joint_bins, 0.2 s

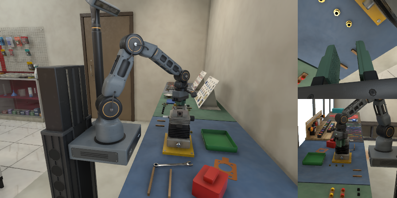R joints -35 17 107 -1 56 71, 409 240 169, 1 -1 -100, -59 -81 0, 28. Torso joints 520. Base. Camera 382 -715 456, -16 96 -25, 99 17 1

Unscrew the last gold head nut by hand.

136 107 134 128 143 192 76 128 128 128 128
